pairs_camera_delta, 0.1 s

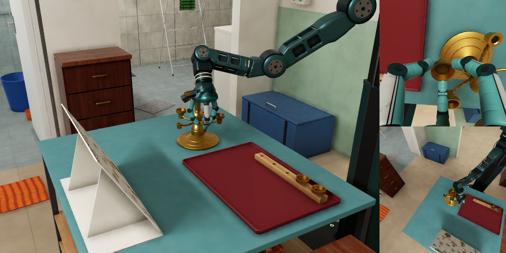R 53 -14 1430, 0 90 44, -15 -43 89, 34, tips 0 -25 152, 21 12 151, -23 13 151. Base. Camera 677, -1 -92 -40

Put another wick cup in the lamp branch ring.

rotation rx=-0.1 ry=+0.2 rz=-0.4 grip=-5
